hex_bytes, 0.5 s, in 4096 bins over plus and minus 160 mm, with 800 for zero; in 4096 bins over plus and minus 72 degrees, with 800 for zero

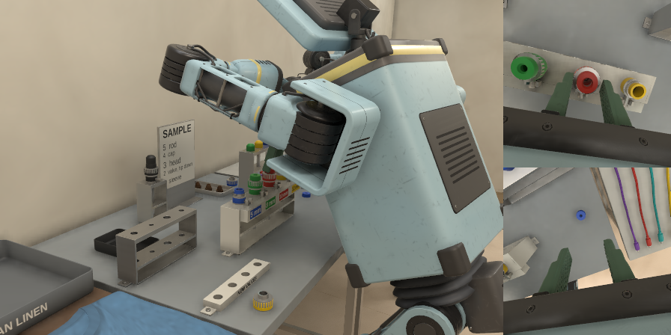R 206 258 1545, 0 100 0, 65 0 76, 44. L 59 324 1247, -27 95 13, 47 1 88, 37. Base. Camera 501, 1 26 97, 100 -2 0

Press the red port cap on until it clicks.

80080080080080080099082F7F77CF7F7735800AAB800800800
